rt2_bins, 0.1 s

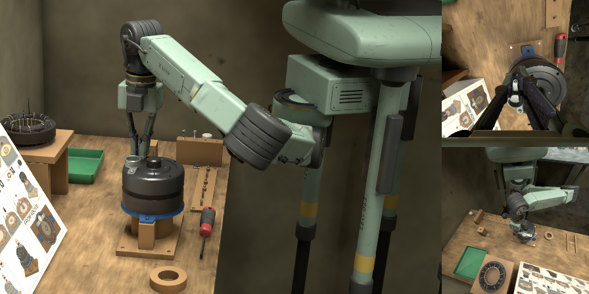R 576 -62 182, 0 0 -100, -85 53 0, 8. Base. Camera 954 1372 768, -34 -87 -36, -94 34 6

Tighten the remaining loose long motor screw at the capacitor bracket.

0 127 129 128 128 128 95 240 128 128 128
